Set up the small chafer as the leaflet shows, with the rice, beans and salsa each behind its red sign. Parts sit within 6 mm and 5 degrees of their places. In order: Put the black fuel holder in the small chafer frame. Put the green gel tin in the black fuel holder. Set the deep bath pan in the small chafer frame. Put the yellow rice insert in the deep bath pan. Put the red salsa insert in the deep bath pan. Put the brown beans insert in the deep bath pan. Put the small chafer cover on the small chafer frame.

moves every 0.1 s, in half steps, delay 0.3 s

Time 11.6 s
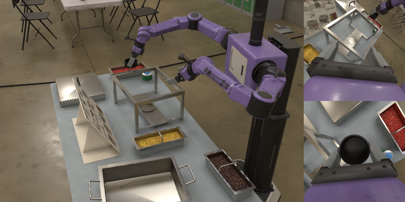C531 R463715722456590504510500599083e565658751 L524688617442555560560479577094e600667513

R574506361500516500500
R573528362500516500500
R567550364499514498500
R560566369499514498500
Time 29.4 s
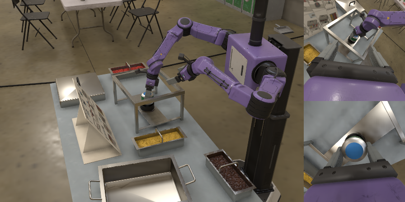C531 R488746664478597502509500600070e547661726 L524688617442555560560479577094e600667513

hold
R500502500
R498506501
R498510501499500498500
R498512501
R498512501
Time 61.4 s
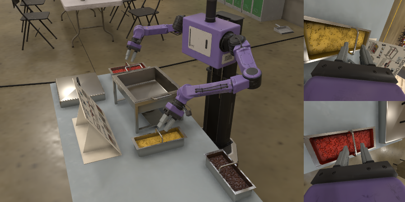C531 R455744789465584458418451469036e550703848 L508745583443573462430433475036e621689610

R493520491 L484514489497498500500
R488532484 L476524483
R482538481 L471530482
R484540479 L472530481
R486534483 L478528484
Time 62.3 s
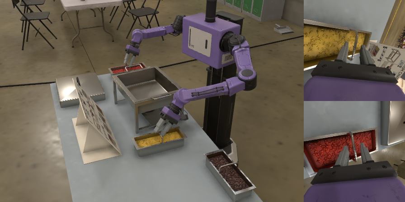C531 R452751786465584458419451469036e545704848 L503751579444573461430433475036e614692611

hold
hold
hold
hold
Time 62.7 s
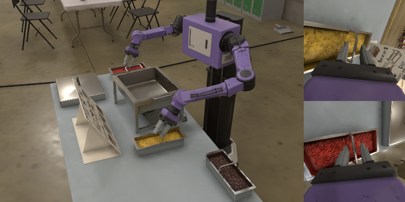C531 R452752785465584458419451469036e545705848 L502752579444573461430433475036e614692611

L500500500
hold
hold
R500500500500500500464 L500500500500500500464
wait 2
L500500500
R499492498 L500490500
R499478496 L500472500
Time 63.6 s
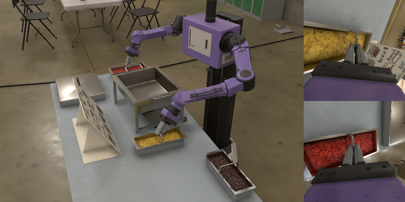C531 R452752785465584458419451469007e545705848 L502752579444573461430433475008e614692611

R495456481 L500440500
R490432455 L500398500
R487416424 L500360500e514460492
R481408398 L505336504e515450491
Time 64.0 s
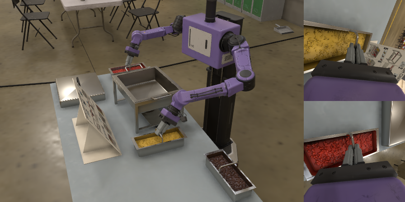C531 R451752785466584459418451469007e545705848 L502751579444574461430434475007e614692611

R475414377 L506328508e514450492
R470422364 L507326512
R470434367 L508328524
R473440377 L511330534500498503500
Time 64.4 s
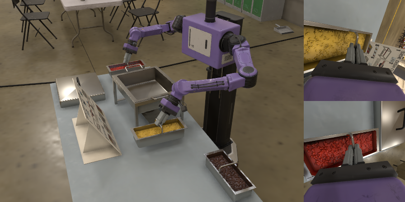C531 R448740772466584459418452470007e532701848 L502731579445574461429434475007e616685609

R477446399 L512334549
R484454424 L513340566500496503500
R489464450 L509354587
L505370608498496504500
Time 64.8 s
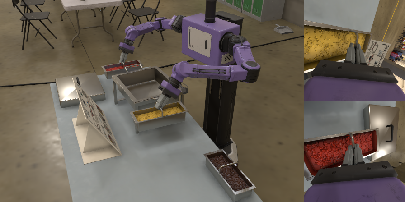C531 R444733754466584458418452470007e516694845 L502711582445574461429434475007e617679609

L499394625498496504500
R502488499 L491420641498494504500
L485448651500494503500
L480476657500494503500
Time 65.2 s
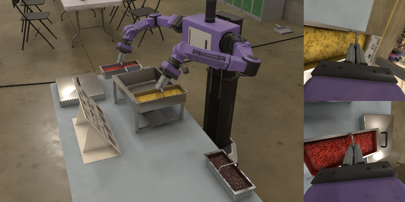C531 R442729745466584458418451469007e505685841 L503691593446574460430434473007e615671609

L479502656e424486516
L481526652500496503500e421496519
L488542634498496501500e428502518
L495554611e439508517
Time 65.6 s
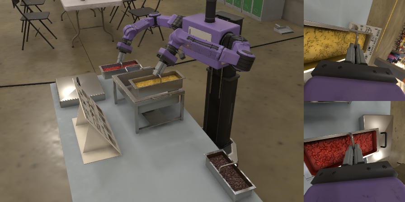C531 R442728745465584458418451469007e504684840 L500685618447573458431434470007e605664611

L501554580500498500500e460512511
L505550549e476518506
L507538525e493512501
hold
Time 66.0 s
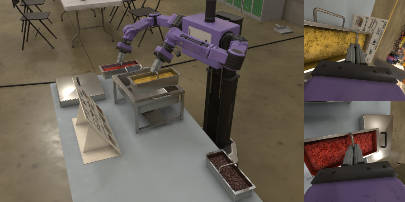C531 R442728745465584458418451469007e504684840 L497691634448573456432433469007e597665613

hold
hold
hold
hold
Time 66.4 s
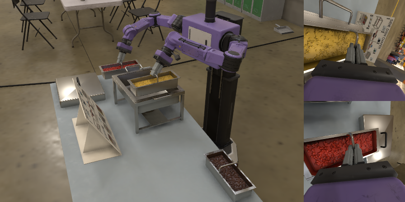C531 R442728745465584458418451469007e504684840 L497698638448574457432434469007e594667613

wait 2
R507488502 L510490503
R508488504
hold
R507490502
L507492502500500503500
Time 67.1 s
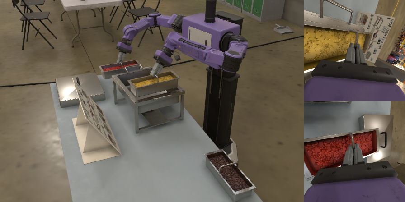C531 R442728745465584458418451469007e505684840 L497698638448574457432434469007e594667613

hold
hold
L505494504498498501500
L505498504
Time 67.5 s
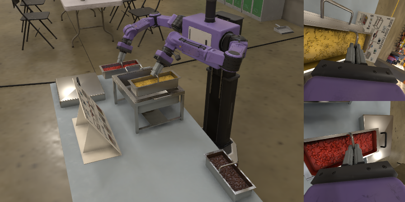C531 R442728745465584458418451469007e505685840 L498698638448574456432434469007e594667613

L504506502
L504512502
L504516502
L507516502
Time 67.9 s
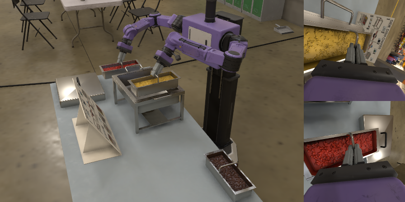C531 R442728745465584458418451469007e505685840 L498698638448573456433433468007e594667613

L507512502
L507508502
hold
hold
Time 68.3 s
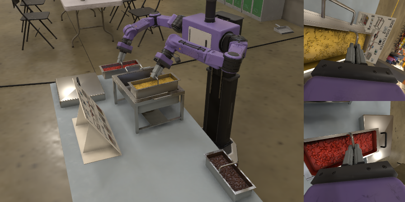C531 R442728745465584458418451469007e505685840 L498702638448573456433433468007e594669613

hold
hold
L505494504
L505498504
L505506504
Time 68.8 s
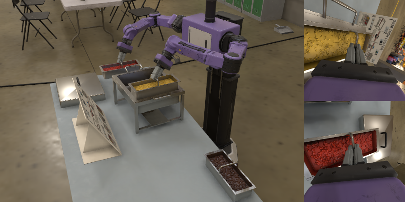C531 R442728745465584458418451469007e505685840 L498703638448573456432433468007e594669613

L507512502
L507524502
L507534502
L505540504
L504542502
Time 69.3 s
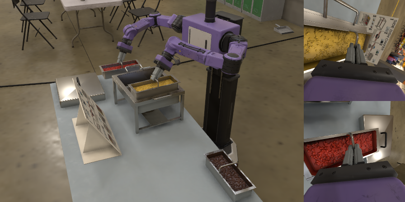C531 R442728745465584458418451469007e505685840 L498705638448573456433433468007e594670613

L504534502
L506526501
L507514502
L507508502
